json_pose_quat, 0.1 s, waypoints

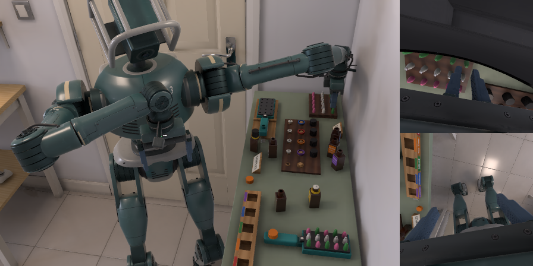R 288 19 242, 0 0 -100, 0 -100 0, 110. L -46 710 66, -1 1 -100, 91 -42 -1, 19. Base. Camera 1098 -28 952, -78 14 -61, 23 97 -7
{"right": {"position": [0.288, 0.019, 0.242], "rotation": [0.000, -1.000, 0.000, 0.000], "gripper": 0.110}, "left": {"position": [-0.046, 0.710, 0.066], "rotation": [0.006, -0.842, -0.540, -0.001], "gripper": 0.019}, "base": [0.000, 0.000, 0.000]}

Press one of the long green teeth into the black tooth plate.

{"right": {"position": [0.288, 0.020, 0.242]}, "left": {"position": [-0.044, 0.716, 0.043], "rotation": [0.006, -0.843, -0.538, -0.001]}, "base": [0.000, 0.001, 0.000]}
